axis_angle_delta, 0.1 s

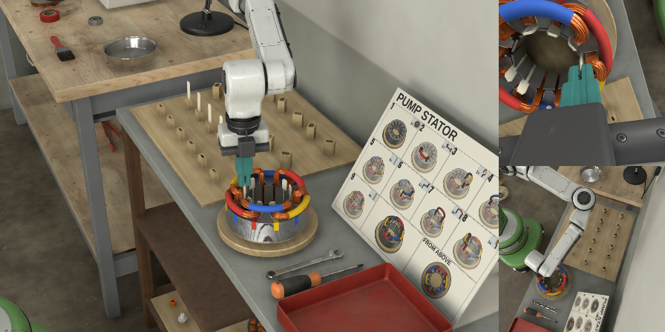R 543 -373 133, 0 0 -100, -93 37 0, 2. Base. Camera -132 -1470 1007, 44 71 -55, 84 -54 -1

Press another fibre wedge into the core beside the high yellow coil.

position: -0.1 0.0 -1.5; rotation: -0.86 -0.49 0.10 0.1; gripper: 0.0
